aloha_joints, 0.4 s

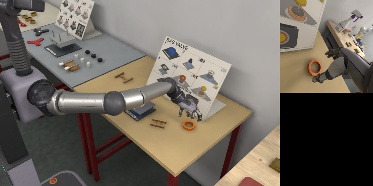R joints 114 60 53 71 67 64 -98, 582 -477 912, 8 -1 -100, 46 -89 4, 75, tips 12 -5 104, 20 83 106, 5 83 105, -8 34 55. Torso joints 714. Base. Camera -224 -1060 1766, 53 61 -59, 75 -66 -1
[1.982, 1.051, 0.918, 1.231, 1.176, 1.113, -1.713, 0.93, 0.012, -0.005, 0.104, 0.020, 0.083, 0.106, 0.005, 0.083, 0.105, -0.008, 0.034, 0.055, 0.714, 0.000, 0.000, 0.000]

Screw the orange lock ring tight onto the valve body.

[1.949, 1.008, 0.929, 1.138, 1.268, 1.088, -1.909, 0.93, 0.012, -0.005, 0.104, 0.020, 0.083, 0.106, 0.005, 0.083, 0.105, -0.009, 0.034, 0.055, 0.714, 0.000, 0.000, 0.000]
